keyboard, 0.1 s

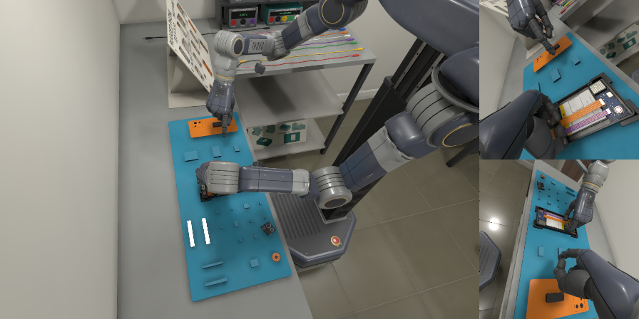R -12 644 619, 6 98 18, -26 19 -95, 0, tips 33 78 94, 29 110 121, 5 40 64, -10 37 59, -22 38 55. L -32 706 390, 1 100 -7, 35 -7 -93, 1, tips 17 -35 106, 18 -57 108, 6 -44 68, -10 -41 61, -22 -40 55. Base. Camera 1518, 4 82 57, 100 -5 0

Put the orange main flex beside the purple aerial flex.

L> x1 thumb 0 2 1 index 0 -1 1
